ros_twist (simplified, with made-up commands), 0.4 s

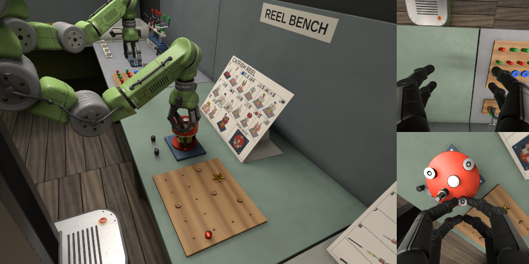R 495 -135 130, 0 0 -100, 70 -71 0, 13, tips 19 -14 147, 18 15 146, -18 7 144, -18 -8 144. L 446 401 203, 0 0 -100, -1 100 0, 108, tips 18 62 147, 18 -62 146, -18 -62 147, -18 62 147. Base. Camera 229 -758 588, 38 73 -57, 90 -43 6

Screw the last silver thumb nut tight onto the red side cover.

right_twist: {linear: {x: 0.014, y: -0.008, z: -0.001}, angular: {x: 0.00, y: 0.00, z: 0.87}}
right_gripper: {position: 0.017}
right_thumb: {thumb_x: 0.000, thumb_y: -0.025, thumb_z: 0.007}
right_index: {index_x: 0.000, index_y: 0.027, index_z: 0.009}
right_middle: {middle_x: 0.000, middle_y: 0.012, middle_z: 0.002}
right_ring: {ring_x: 0.000, ring_y: -0.012, ring_z: 0.002}
left_twist: {linear: {x: 0.000, y: 0.000, z: 0.000}, angular: {x: 0.00, y: 0.00, z: 0.00}}
left_gripper: {position: 0.108}
left_thumb: {thumb_x: 0.000, thumb_y: 0.000, thumb_z: 0.000}
left_index: {index_x: 0.000, index_y: 0.000, index_z: 0.000}
left_middle: {middle_x: 0.000, middle_y: 0.000, middle_z: 0.000}
left_ring: {ring_x: 0.000, ring_y: 0.000, ring_z: 0.000}
cmd_vel: {linear: {x: 0.000, y: 0.000}, angular: {z: 0.000}}
